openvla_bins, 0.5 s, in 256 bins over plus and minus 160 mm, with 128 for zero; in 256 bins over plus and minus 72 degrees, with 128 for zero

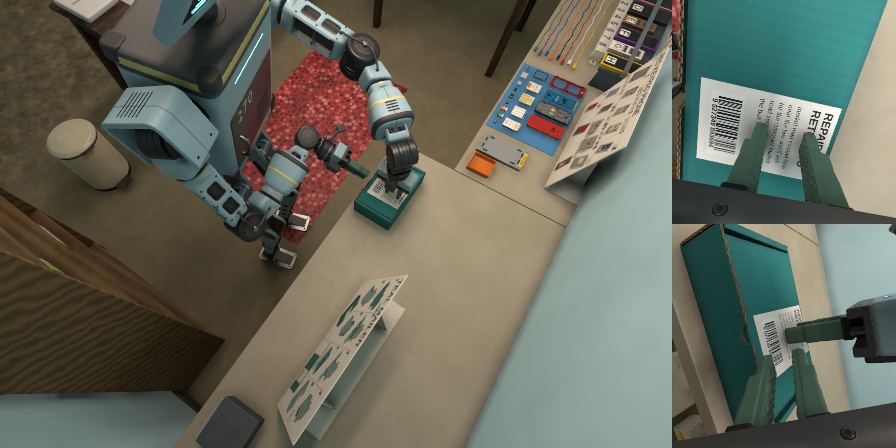R 87 -159 1176, 85 47 23, 33 -14 -93, 16. L 182 -101 1177, 3 40 92, 82 52 -26, 29. Base. Camera 1120, -3 -40 -92

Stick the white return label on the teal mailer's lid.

87 96 100 128 128 128 37 128 128 127 128 128 128 69 128 128 128
